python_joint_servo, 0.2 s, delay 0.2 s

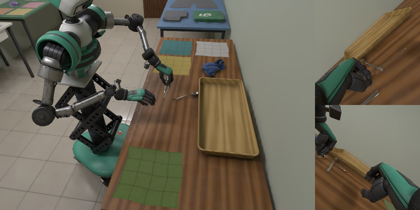R joints -16 38 -14 133 -11 -35 46, 445 -161 914, 55 17 -82, 81 11 57, 30, tips 15 24 124, 21 69 125, 4 70 125, -12 70 122, -28 72 109. L joints 77 42 -96 109 31 -62 77, 510 78 875, 7 -2 -100, -99 12 -7, 0, tips 16 -39 124, 22 -53 125, 4 -52 124, -12 -51 121, -27 -51 109. Torso joints 294. Base. Camera 657 -1034 1680, -14 74 -66, 99 16 -3
right.servo_j([-0.276, 0.669, -0.248, 2.329, -0.184, -0.615, 0.806])
right.gripper.move(0.030)
right.move_thumb(0.015, 0.024, 0.124)
right.move_index(0.021, 0.069, 0.125)
right.move_middle(0.004, 0.070, 0.125)
right.move_ring(-0.012, 0.070, 0.122)
right.move_little(-0.028, 0.072, 0.109)
left.servo_j([1.340, 0.741, -1.675, 1.899, 0.542, -1.081, 1.339])
left.gripper.move(0.000)
left.move_thumb(0.016, -0.039, 0.124)
left.move_index(0.022, -0.053, 0.125)
left.move_middle(0.004, -0.052, 0.124)
left.move_ring(-0.012, -0.051, 0.121)
left.move_little(-0.027, -0.051, 0.109)
torso.move(0.294)
base.move(0.000, 0.000, 0.000)

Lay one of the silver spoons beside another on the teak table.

right.servo_j([-0.275, 0.661, -0.244, 2.330, -0.188, -0.617, 0.809])
right.gripper.move(0.031)
right.move_middle(0.004, 0.071, 0.125)
right.move_ring(-0.012, 0.071, 0.122)
left.servo_j([1.359, 0.687, -1.685, 1.894, 0.550, -1.175, 1.419])
left.move_thumb(0.016, -0.051, 0.119)
left.move_index(0.020, -0.045, 0.122)
left.move_middle(0.005, -0.047, 0.121)
left.move_ring(-0.012, -0.050, 0.122)
